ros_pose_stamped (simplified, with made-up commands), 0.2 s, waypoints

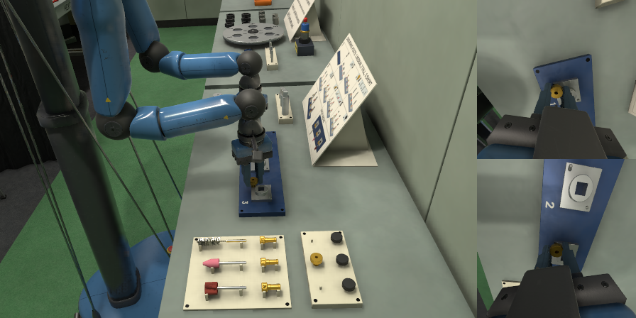R 348 -271 53, 0 0 -100, 100 6 0, 25. L 417 -20 53, 0 0 -100, 77 -64 0, 23. Base. Camera 131 -1085 707, 18 80 -57, 97 -25 -5
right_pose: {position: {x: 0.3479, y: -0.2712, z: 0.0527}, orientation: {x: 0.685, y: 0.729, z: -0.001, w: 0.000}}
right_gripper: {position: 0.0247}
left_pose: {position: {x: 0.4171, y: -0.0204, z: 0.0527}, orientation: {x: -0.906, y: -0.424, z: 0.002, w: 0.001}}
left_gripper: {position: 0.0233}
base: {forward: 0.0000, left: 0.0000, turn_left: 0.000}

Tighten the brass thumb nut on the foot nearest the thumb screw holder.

right_pose: {position: {x: 0.3480, y: -0.2712, z: 0.0525}, orientation: {x: 0.846, y: 0.534, z: -0.001, w: 0.000}}
right_gripper: {position: 0.0003}
left_pose: {position: {x: 0.4172, y: -0.0205, z: 0.0525}, orientation: {x: -0.984, y: -0.180, z: 0.002, w: 0.001}}
left_gripper: {position: 0.0003}
